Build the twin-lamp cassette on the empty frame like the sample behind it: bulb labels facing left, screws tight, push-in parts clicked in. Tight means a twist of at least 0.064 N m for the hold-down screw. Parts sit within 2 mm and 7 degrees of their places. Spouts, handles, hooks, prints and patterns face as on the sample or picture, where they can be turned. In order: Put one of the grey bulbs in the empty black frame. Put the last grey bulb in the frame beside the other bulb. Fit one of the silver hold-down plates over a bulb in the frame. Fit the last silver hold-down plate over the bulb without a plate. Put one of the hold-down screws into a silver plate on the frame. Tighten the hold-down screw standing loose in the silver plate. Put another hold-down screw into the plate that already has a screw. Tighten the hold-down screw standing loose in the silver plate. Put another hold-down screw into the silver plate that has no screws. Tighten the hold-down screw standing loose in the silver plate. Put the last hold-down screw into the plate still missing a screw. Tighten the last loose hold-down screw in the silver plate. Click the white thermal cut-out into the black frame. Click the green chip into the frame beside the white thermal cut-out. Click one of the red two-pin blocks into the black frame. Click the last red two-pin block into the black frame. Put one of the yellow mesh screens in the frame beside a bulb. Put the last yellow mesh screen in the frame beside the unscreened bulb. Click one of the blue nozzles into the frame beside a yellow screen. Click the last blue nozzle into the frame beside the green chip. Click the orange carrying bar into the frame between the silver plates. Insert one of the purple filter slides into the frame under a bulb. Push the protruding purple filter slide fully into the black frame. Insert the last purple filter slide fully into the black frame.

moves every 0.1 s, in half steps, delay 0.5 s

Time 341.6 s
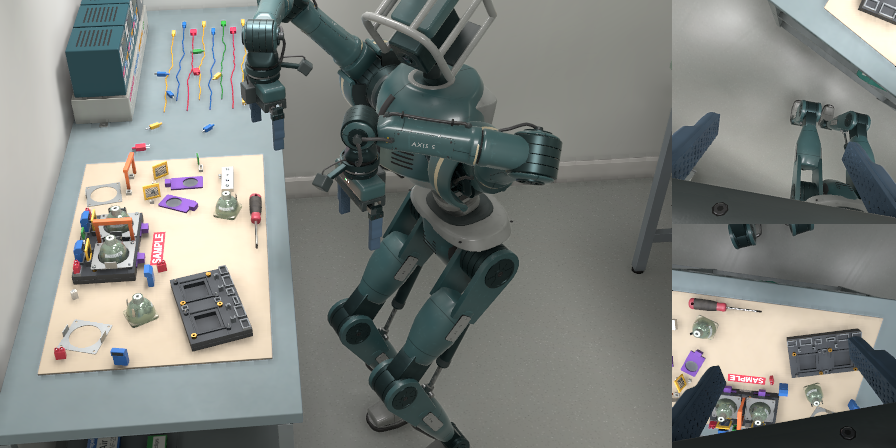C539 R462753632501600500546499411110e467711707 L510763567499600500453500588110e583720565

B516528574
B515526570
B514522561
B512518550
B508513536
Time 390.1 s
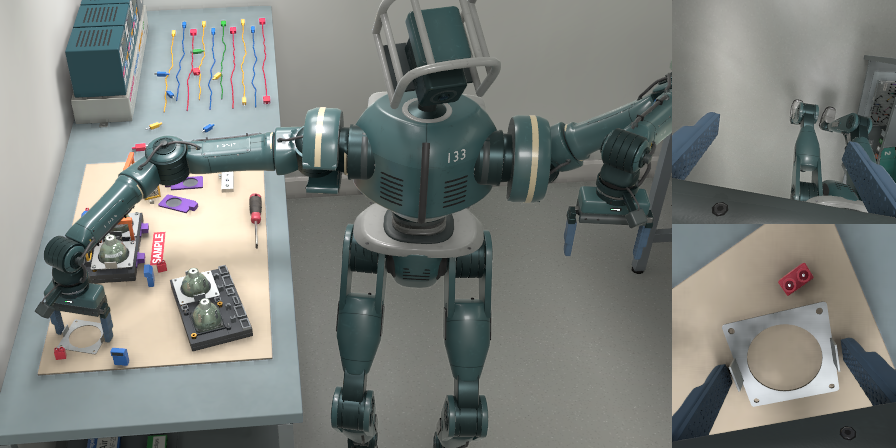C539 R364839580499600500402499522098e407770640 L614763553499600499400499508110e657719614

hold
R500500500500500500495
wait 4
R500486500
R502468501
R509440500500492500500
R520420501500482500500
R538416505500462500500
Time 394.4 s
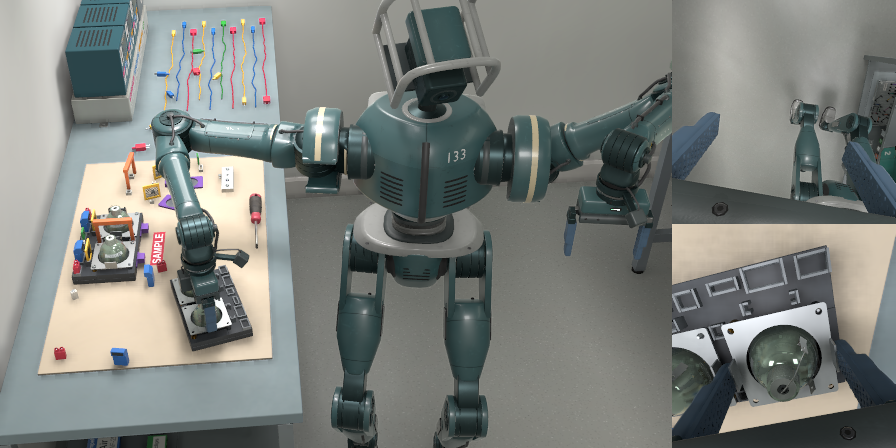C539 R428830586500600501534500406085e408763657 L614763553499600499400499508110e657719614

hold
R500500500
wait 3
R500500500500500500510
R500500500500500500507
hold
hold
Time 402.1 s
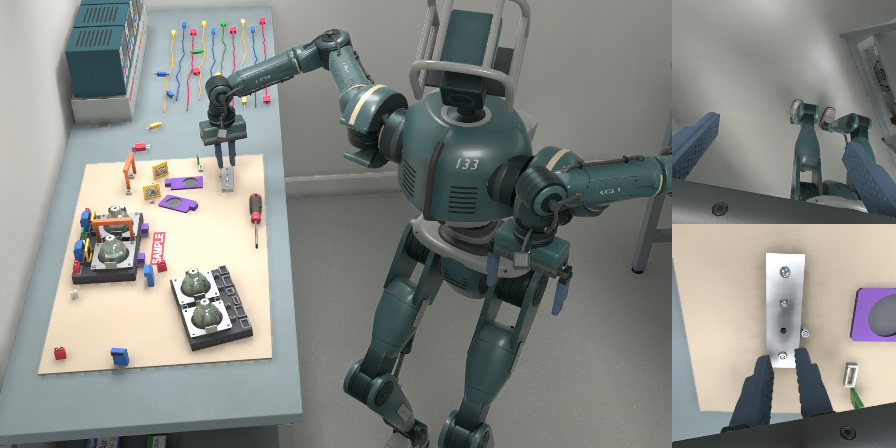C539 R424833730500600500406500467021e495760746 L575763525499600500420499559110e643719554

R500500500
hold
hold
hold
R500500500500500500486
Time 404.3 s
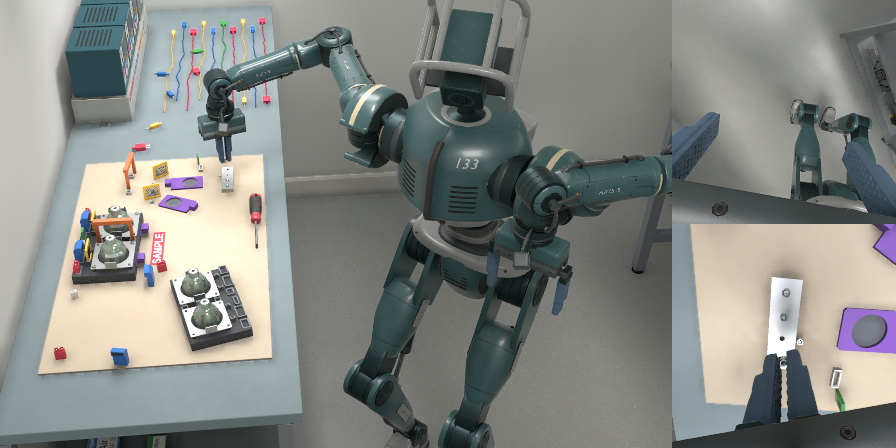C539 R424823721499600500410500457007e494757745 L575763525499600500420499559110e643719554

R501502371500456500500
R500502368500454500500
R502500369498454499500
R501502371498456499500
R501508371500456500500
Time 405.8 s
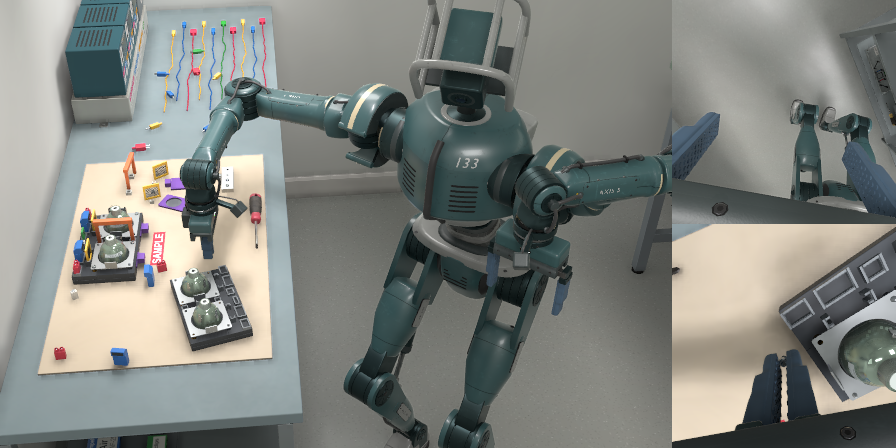C539 R424828627500600501502501400007e440770699 L574763525499600500420499559110e643719554

hold
hold
hold
R499500502
hold
hold
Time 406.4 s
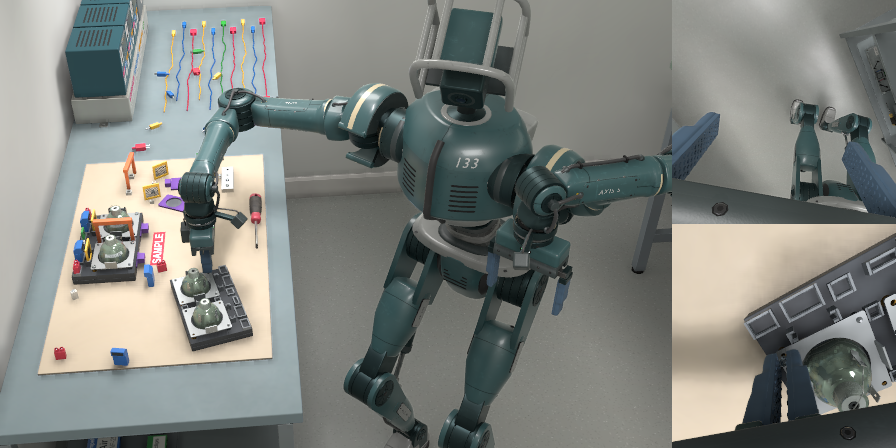C539 R424829622501600500508500400007e439772695 L575763525499600500420499559110e643719554

hold
R500504500
R500508500
R503510499
R503510499
R500510500
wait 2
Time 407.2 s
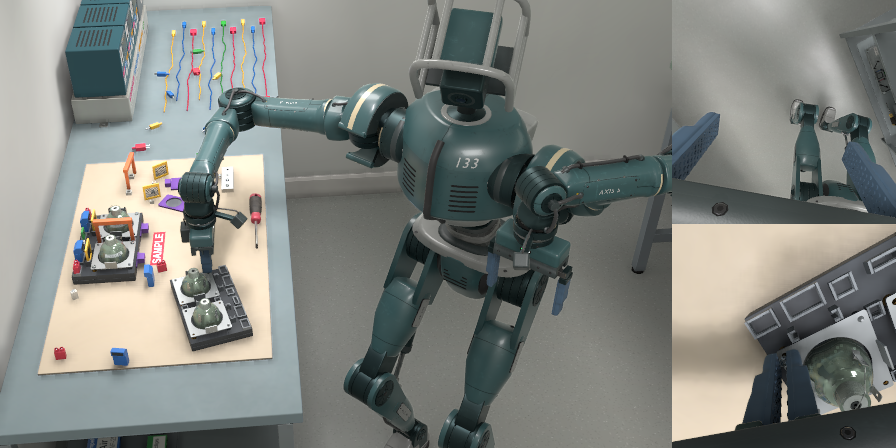C539 R424830622501600500508500400007e439772695 L575763525499600500420499559110e643719554

R500500500
hold
hold
hold
hold
hold
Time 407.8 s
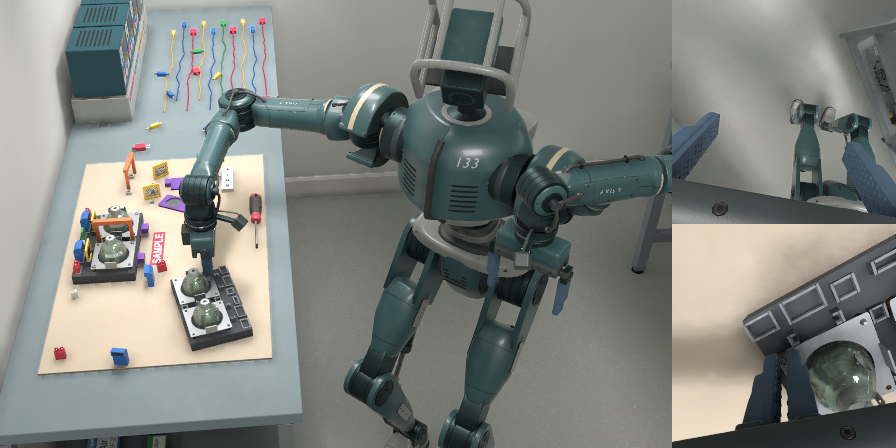C539 R425831622500600500508500400007e439772695 L575763525499600500420499559110e643719554

R500500500500540500500
R500500500502580501500
R500500500502598501500
R500500500500600500500
R500500500500602500500
R500500500500602500500
R500500500500600500500
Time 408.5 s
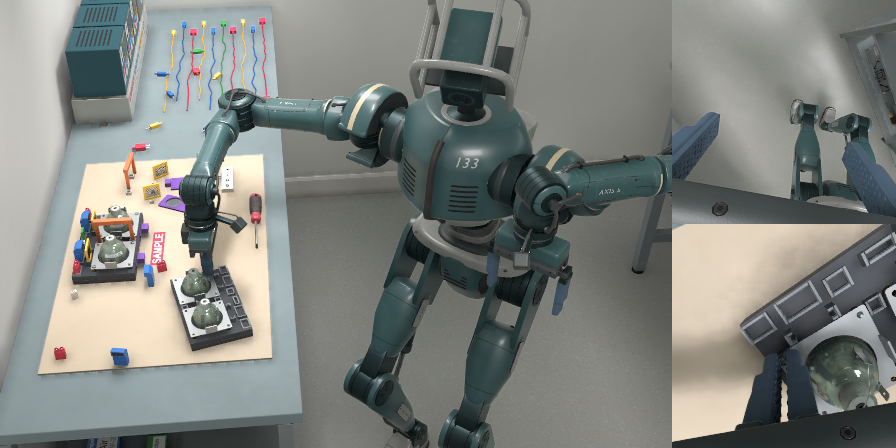C539 R425831622500600500481500402007e439772695 L575763525499600500420499559110e643719554

R500500500500594500505
R500500500500562500500
hold
hold
hold
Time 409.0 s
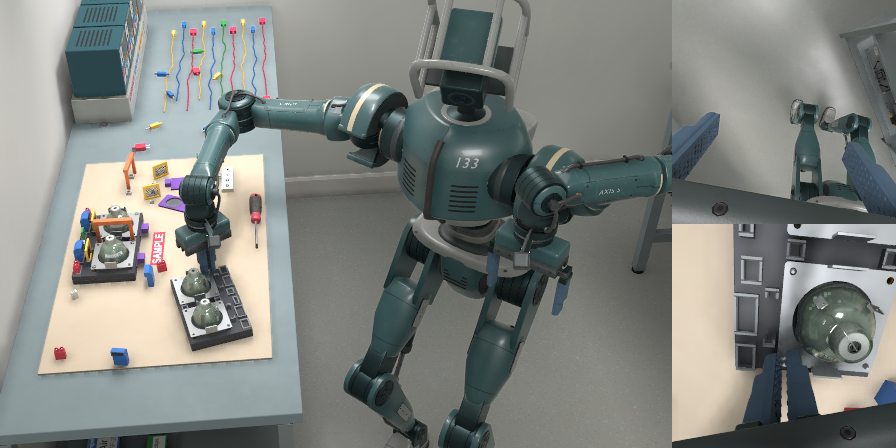C539 R425831622500600500411500454007e439773695 L575763525499600500420499559110e643719554

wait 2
R500500500502492501500
R500500500502456501500
R500500500500414500500e499490502
R500500500498394499500
R500500500500388500500
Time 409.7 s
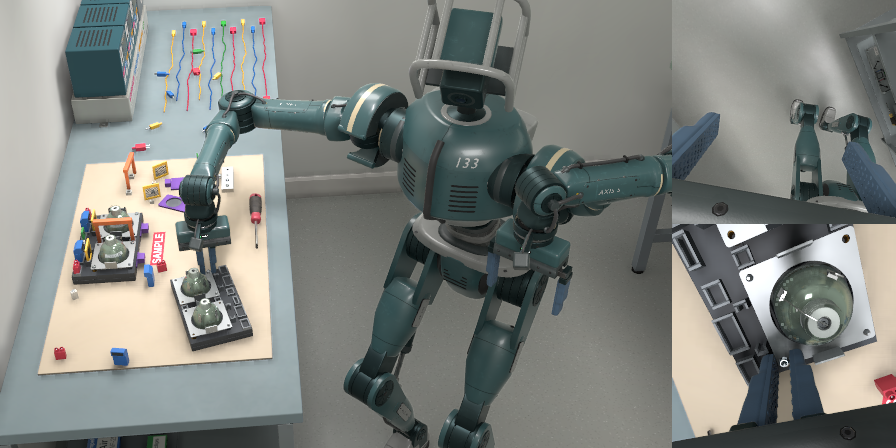C539 R425831622500600500402500479012e439773695 L575763525499600500420499559110e643719554

R500502500500388500500
R500500500500386500500
R499500502500388500500
R500500500500394500500
R500502500500432500500
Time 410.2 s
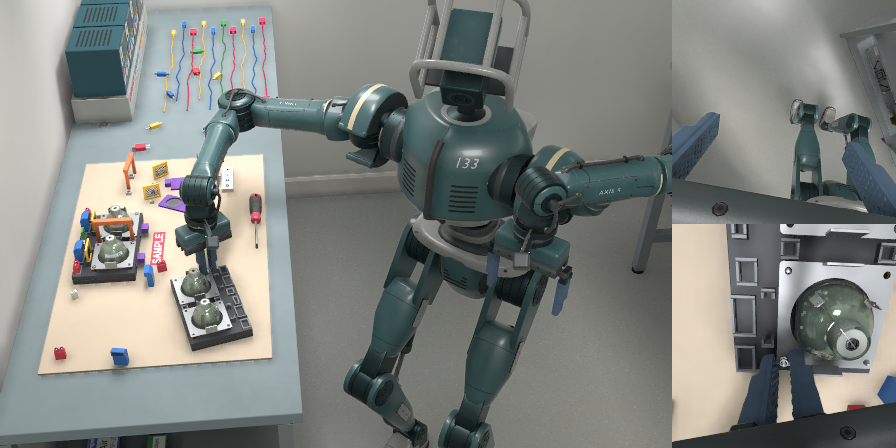C539 R425831622500600500438500422012e439772695 L575763525499600500420499559110e643719554

R500504500500472500500
R500506500
R500506500
hold
R500502500
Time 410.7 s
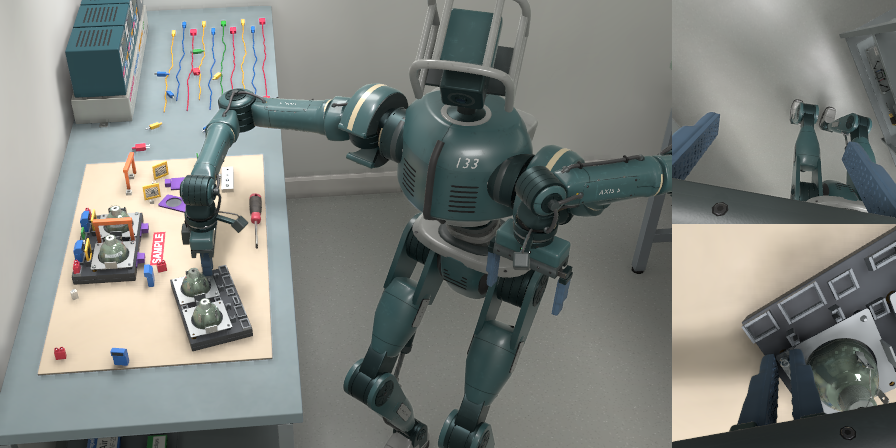C539 R424831622500600500519500402012e439772695 L575763525499600500420499559110e643719554

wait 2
R500498500
R500494500500502500488
hold
R500496500500508500500
R500496500500544500500
R500496500500586500500
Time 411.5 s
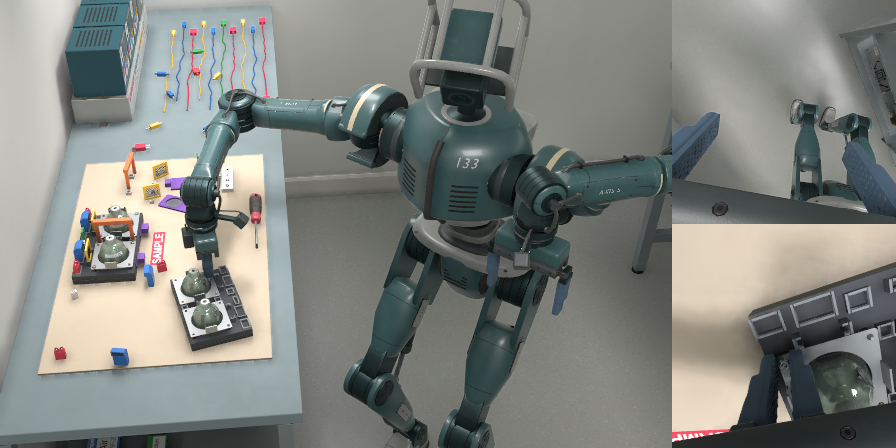C539 R424832622500600500524500403012e439773695 L575763525499600500420499559110e643719554

R500496500500610500500
R500496500500616500500
R500496500500616500500
R500496500500616500500e500496500
R500496500500614500500
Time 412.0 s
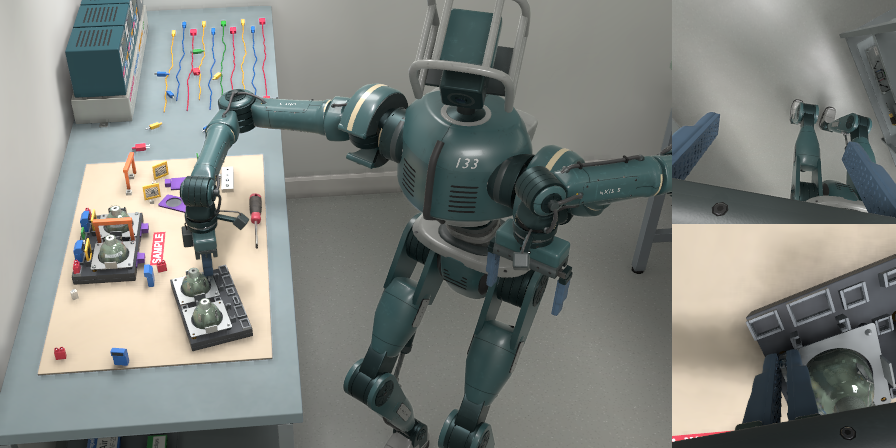C539 R424832622500600500494500400007e439773695 L574763525499600500420499559110e643719554

R500496500500600500510
R500498500500524500505
R500498500500442500500
R500500500500394500500
R500500500498384499500
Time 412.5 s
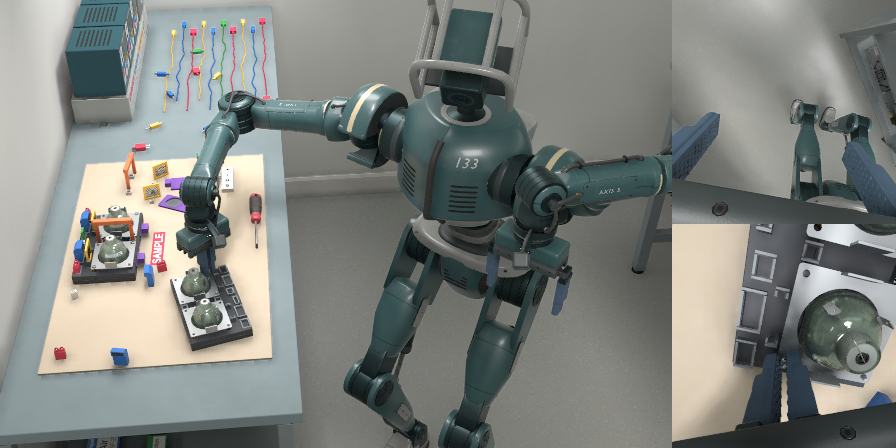C539 R424831622500600500417500445007e439773695 L574763525499600500420499559110e643718554

R500500500498384499500
R500500500500386500500e499492502
R500500500500386500500
R500500500500392500488
R502500501500430500500
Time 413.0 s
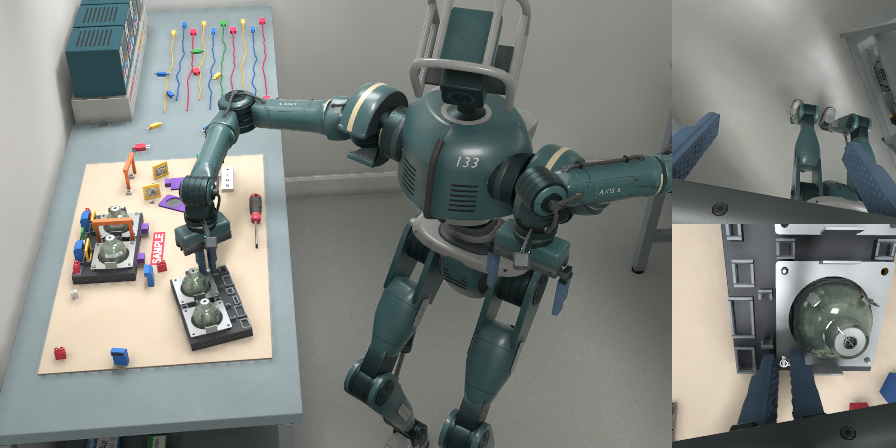C539 R424831622500600500437500422012e439773695 L575763525499600500420499559110e643718554

R500500500500480500500
R500500500500540500500
R500500500500588500500
R500500500500610500500
R500500500500614500500
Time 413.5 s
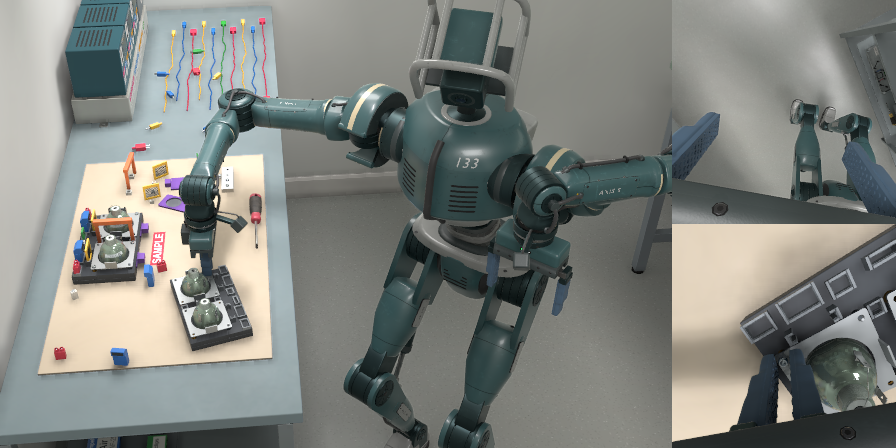C539 R424831622500600500519500402008e439772695 L575763525499600500420499559110e643719554

R500500500500616500500
R500500500500614500500
R500500500500614500500
R500500500500600500510e499498497
R500500500500524500506
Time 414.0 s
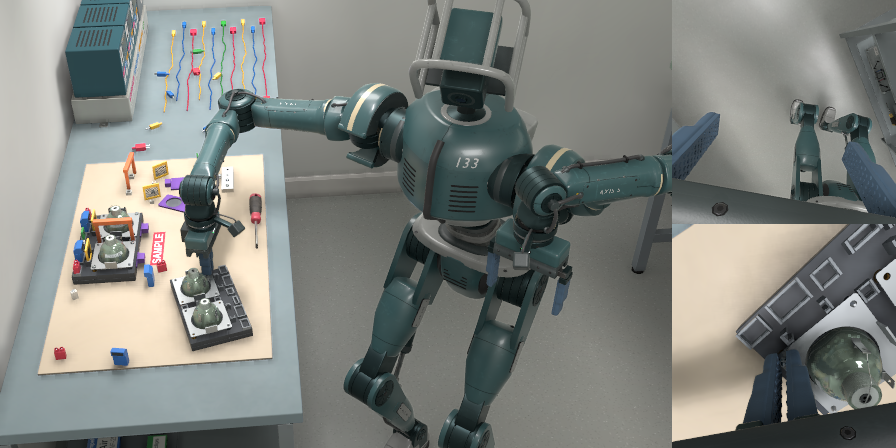C539 R424831622500600500454500411006e439773695 L575763525499600500420499559110e643719554

R500500500500442500500
R500500500500396500500
R500500500500384500500
R502500501500384500500
R500500500500384500500
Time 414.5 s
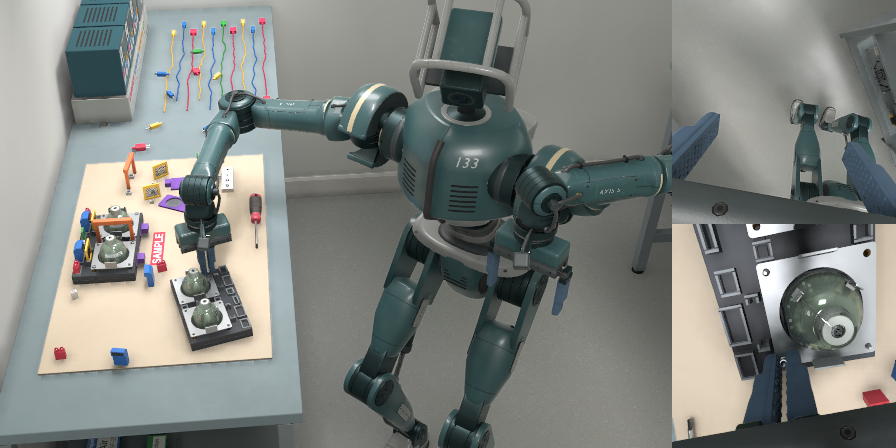C539 R424831622500600500405500469016e439773695 L575763525499600500420499559110e643719554

R500500500500384500500e498490499
R500500500500394500488
R500500500500430500500
R500500500500480500500
R500500500500540500500
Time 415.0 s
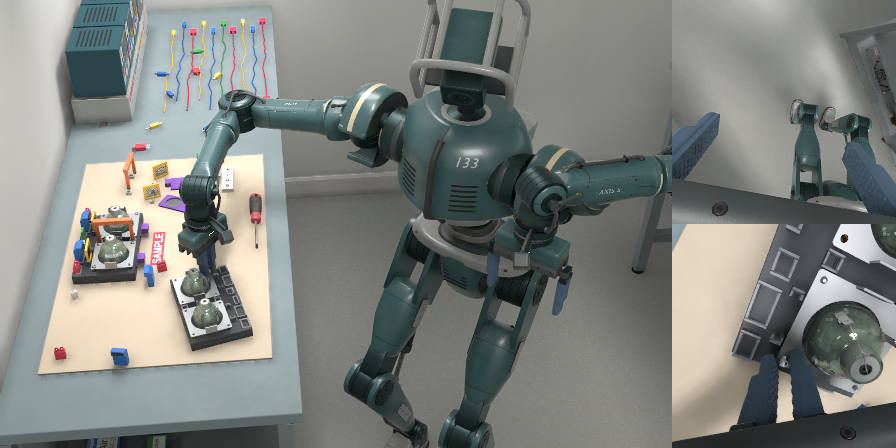C539 R424831622500600500473500404012e439773695 L575763525499600500420499559110e643719554

R500500500500588500500
R500500500500610500500
R500500500500614500500
R500500500500614500500
R500500500500616500500
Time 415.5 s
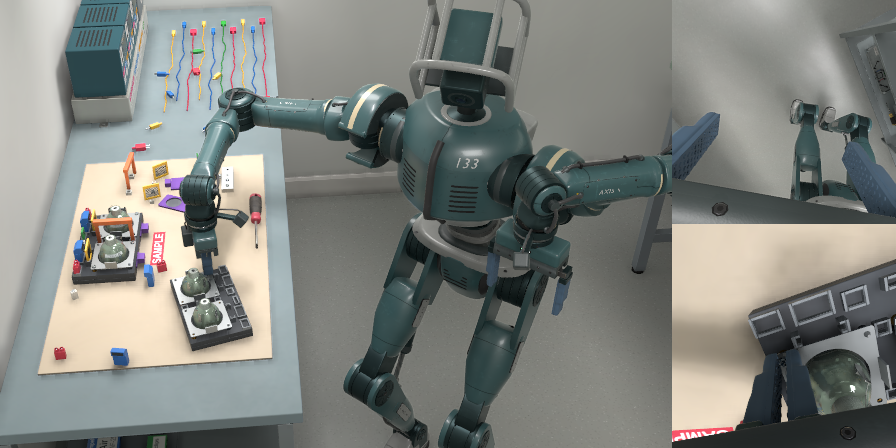C539 R424831622500600500512500401007e439772695 L575763525499600500420499559110e643719554

R500500500500616500500
R500500500500602500510
R500500500500524500506
R500500500500440500500
R500500500500394500500
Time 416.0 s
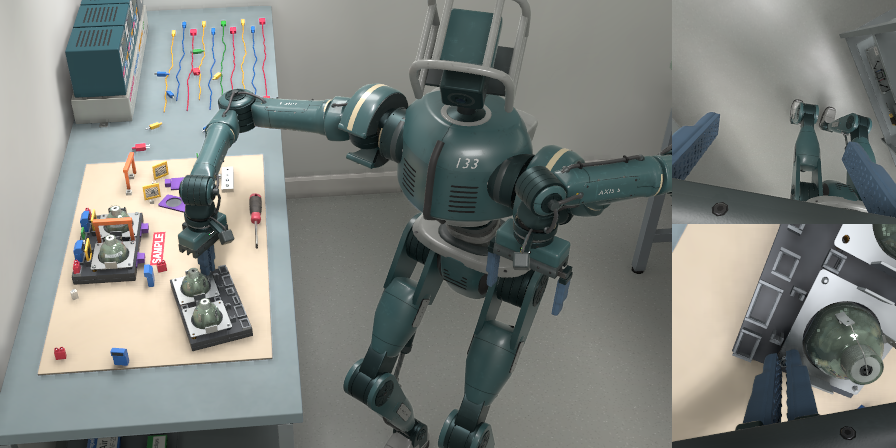C539 R424831622500600500430500429007e439773695 L575763525499600500420499559110e643719554

R500500500500386500500e499496497
R500500500500386500500
R500500500500384500500
R500500500500384500500
R500500500500392500488
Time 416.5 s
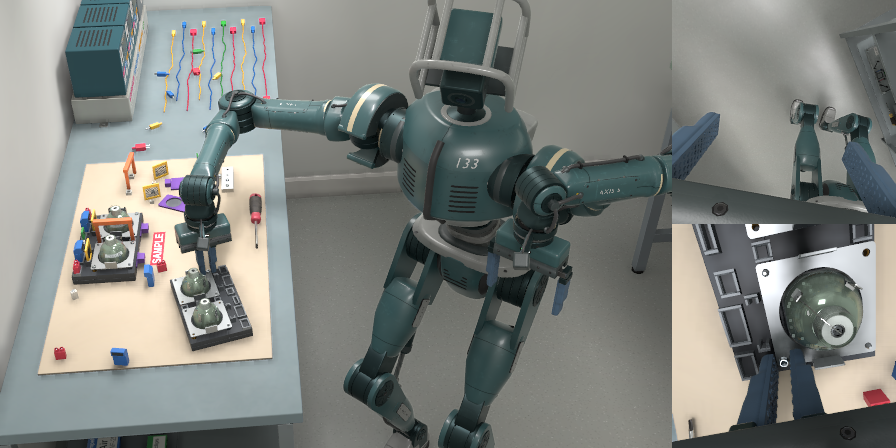C539 R424831622500600500417500445013e439773695 L575763525499600500420499559110e643719554

R500500500500430500500
R500500500500480500500
R500500500500542500500
R500500500500588500500e499492502
R500500500500610500500
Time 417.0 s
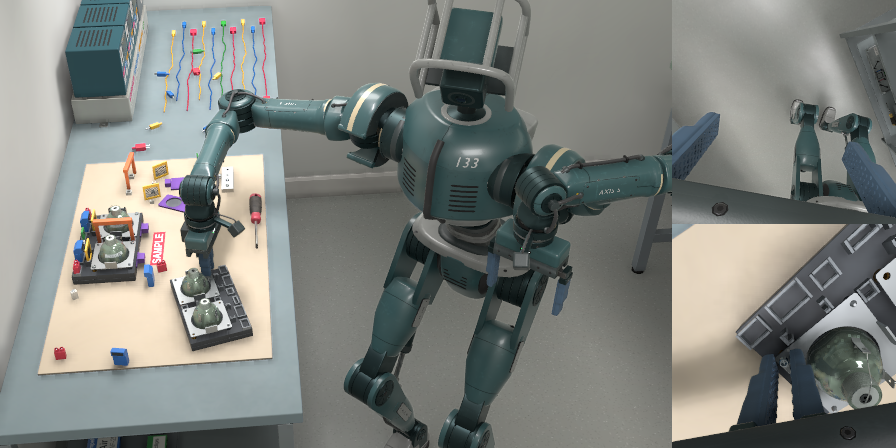C539 R424831622500600500503500400011e439773695 L575763525499600500420499559110e643719554

R500500500500614500500
R500500500500614500500
R500500500500616500500
R500500500500616500500
R500500500502600501510
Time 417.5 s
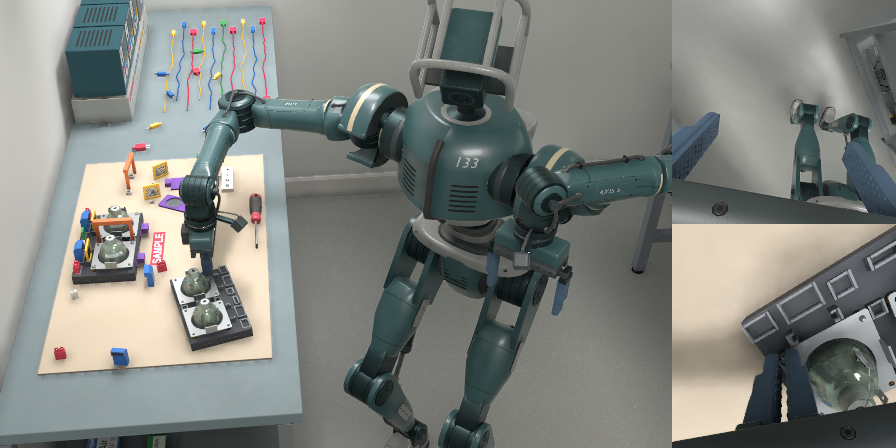C539 R424831622500600500483500401007e439772695 L575763525499600500420499559110e643719554

R500500500502526501506
R500500500500442500500
R500500500498394499500
R500500500500384500500
R500500500500384500500
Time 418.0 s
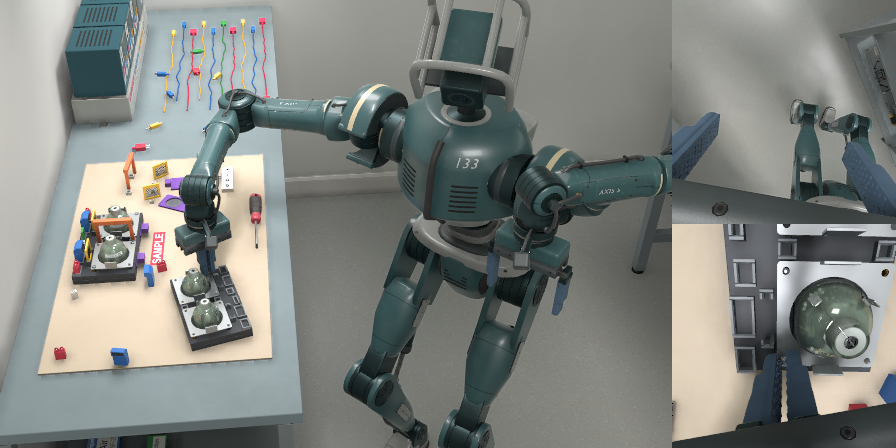C539 R424831622500600500408500462007e439773695 L575763525499600500420499559110e643719554

R501500498500384500500
R500500500500386500500e500494500
R500500500500392500500
R500500500500430500500
hold
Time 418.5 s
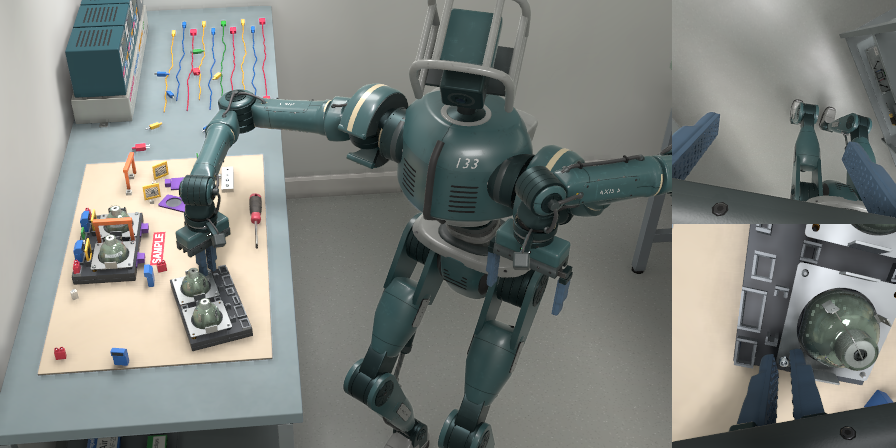C539 R424831622500600500445500416013e439773695 L575763525499600500420499559110e643719554

hold
hold
R500502500
R499502502500500500487
R499502502
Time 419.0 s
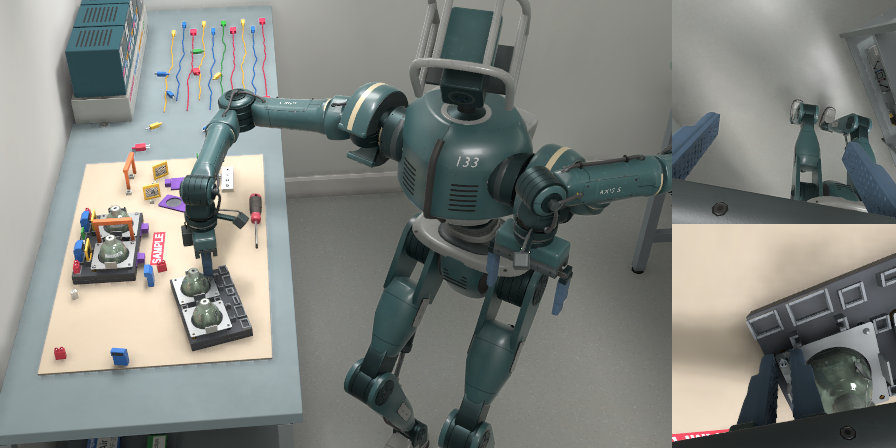C539 R424831622500600500524500403013e439772695 L575763525499600500420499559110e643718554

R499500502500508500500
R500500500500546500500
R500500500500586500500
R500500500500608500500
R500500500500614500500
R500500500500614500500
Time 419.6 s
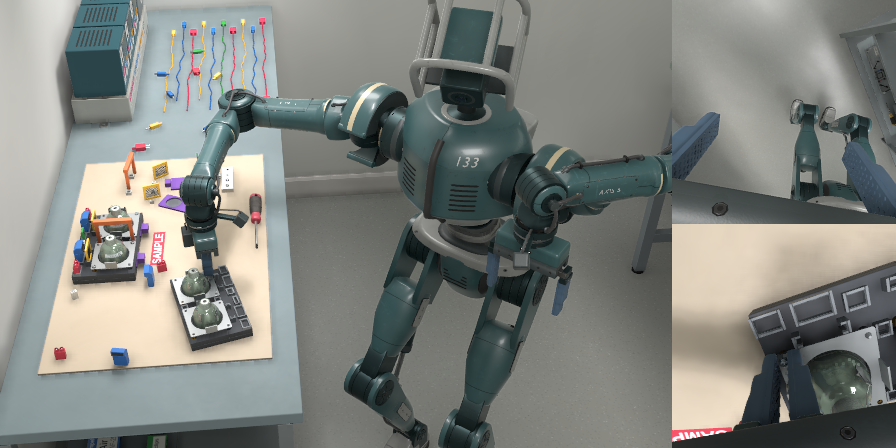C539 R424831622500600500524500403008e439772695 L575763525499600500420499559110e643718554

R500500500500616500500e498494499
R500500500500616500500
R500500500500600500510
R500500500500524500505
R500500500500442500500
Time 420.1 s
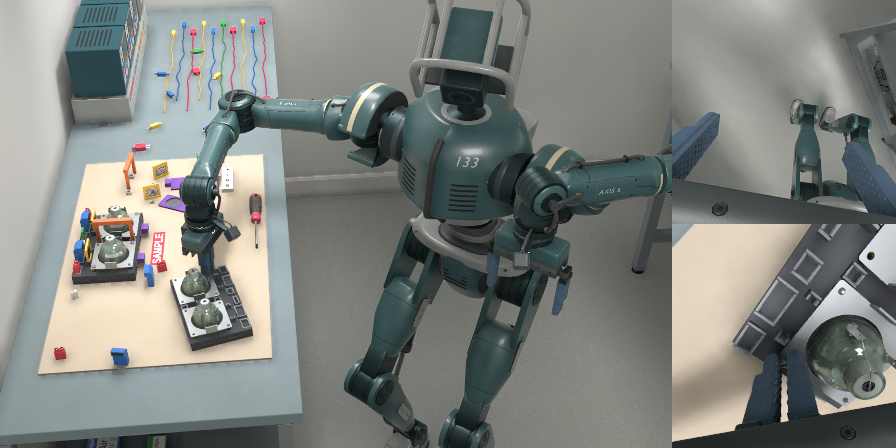C539 R424831622500600500446500416007e439773695 L575763525499600500420499559110e643718554

R500500500500396500500
R500500500500386500500
R500500500500384500500
R500500500500384500500
R500500500500386500500
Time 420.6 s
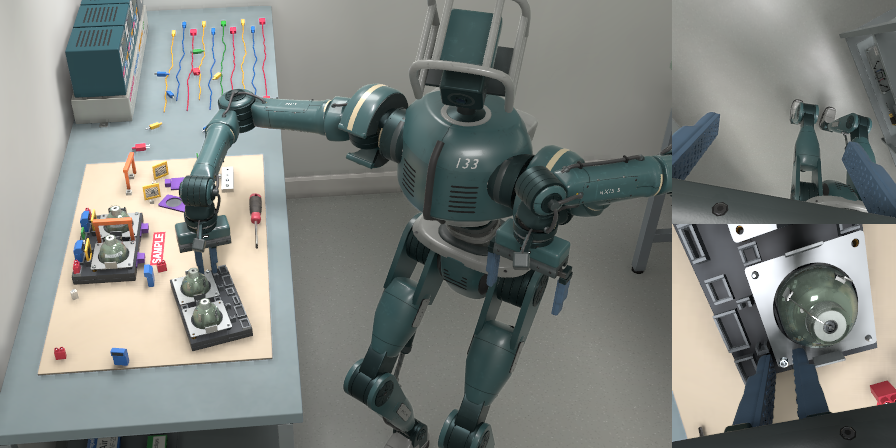C539 R424831622500600500407500462013e439772695 L574763525499600500420499560110e643719554

R500500500500392500488
R500500500500430500500
R500500500500480500500
R500500500500542500500
R500500500500588500500e499496497
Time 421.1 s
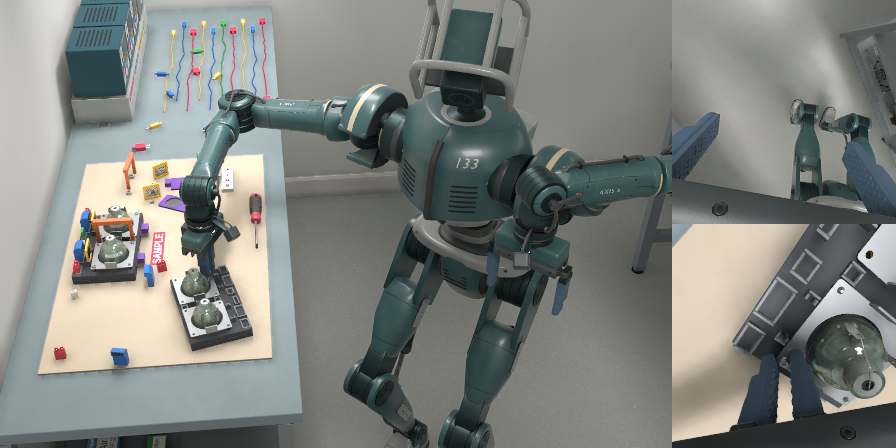C539 R424831622500600500483500401012e439773695 L575763525499600500420499559110e643719554

R500500500500610500500
R500500500500614500500
R500500500500614500500
R500500500500614500500
R500500500500614500500
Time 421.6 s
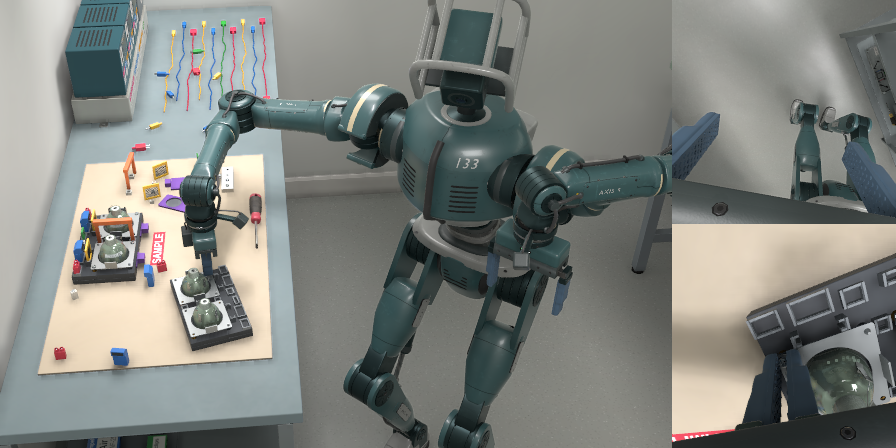C539 R424831622500600500494500400007e439773695 L575763525499600500420499559110e643719554

R500500500500600500510
R500500500500524500505
R500500500500442500500e499490502
R500500500500396500500
R500500500500386500500
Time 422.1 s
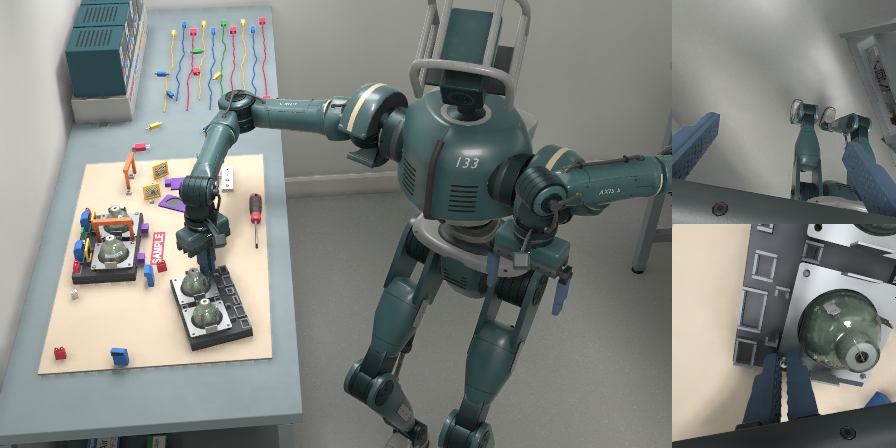C539 R424831622500600500417500444007e439773695 L575763525499600500420499559110e643719554

R500500500500386500500
R500500500500384500500
R500500500500384500500
R500500500500392500488
R500500500500430500500
